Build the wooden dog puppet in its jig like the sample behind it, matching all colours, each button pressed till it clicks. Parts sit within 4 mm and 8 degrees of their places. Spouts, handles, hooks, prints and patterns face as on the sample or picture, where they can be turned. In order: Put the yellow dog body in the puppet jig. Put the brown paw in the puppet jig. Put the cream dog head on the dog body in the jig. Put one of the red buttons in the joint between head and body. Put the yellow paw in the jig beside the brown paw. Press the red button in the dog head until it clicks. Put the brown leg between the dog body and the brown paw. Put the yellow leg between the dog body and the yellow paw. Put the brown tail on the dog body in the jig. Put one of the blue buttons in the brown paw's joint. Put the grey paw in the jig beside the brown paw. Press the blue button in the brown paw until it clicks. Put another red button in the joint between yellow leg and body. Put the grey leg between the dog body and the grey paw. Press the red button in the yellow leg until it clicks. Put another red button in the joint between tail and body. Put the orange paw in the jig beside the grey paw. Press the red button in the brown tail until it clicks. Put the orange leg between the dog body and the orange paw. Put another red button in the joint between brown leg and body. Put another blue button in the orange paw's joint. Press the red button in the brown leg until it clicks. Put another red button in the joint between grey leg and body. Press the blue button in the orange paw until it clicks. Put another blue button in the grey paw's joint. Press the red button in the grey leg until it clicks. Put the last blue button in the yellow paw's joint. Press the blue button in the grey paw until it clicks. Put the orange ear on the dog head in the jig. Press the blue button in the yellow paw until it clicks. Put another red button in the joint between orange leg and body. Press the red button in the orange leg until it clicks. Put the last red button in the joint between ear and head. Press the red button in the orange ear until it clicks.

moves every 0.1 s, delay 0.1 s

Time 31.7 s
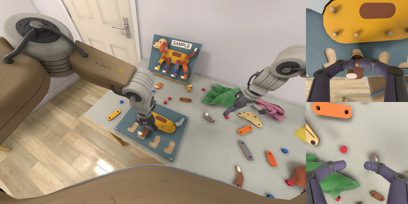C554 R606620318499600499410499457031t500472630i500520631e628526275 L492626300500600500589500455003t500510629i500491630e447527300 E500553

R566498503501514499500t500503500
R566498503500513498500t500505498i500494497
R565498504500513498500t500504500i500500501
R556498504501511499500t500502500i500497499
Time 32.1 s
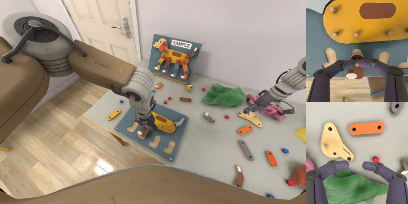C554 R633620319499600500403498475023t500477630i500517630e632528270 L492626300500600500589500455003t500510629i500491630e446527301 E500553

R542498503501509499500t500505498i500493496
R528501501501506498500t500502500i500502500
R512506501t500501501
R502514500i500506503e495516508
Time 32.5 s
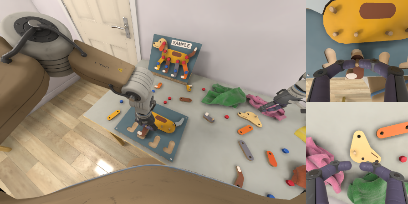C554 R652620320499600500401499488013t500482628i500512628e629531274 L492626300500600500589500455003t500510629i500491630e446527300 E500553

R498522499e495521508
R499523498e495521507
R499516499500500500500
R498507499
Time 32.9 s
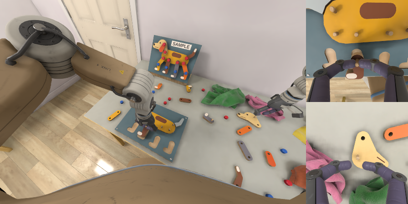C554 R653630321500600500401500489020t500482630i500518631e628539276 L492628300500600500589500455003t500510629i500491630e446528301 E500553

hold
hold
hold
hold
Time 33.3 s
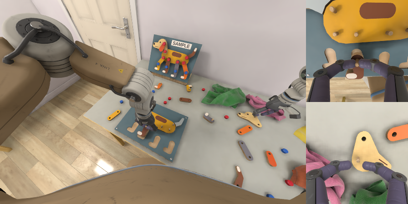C554 R653632321499600500401500489020t500482630i500518631e627540277 L492627300500600500589500455003t500510629i500491630e446527300 E500553

hold
R496497498 L498499499
L497499499
hold
R498498498
hold
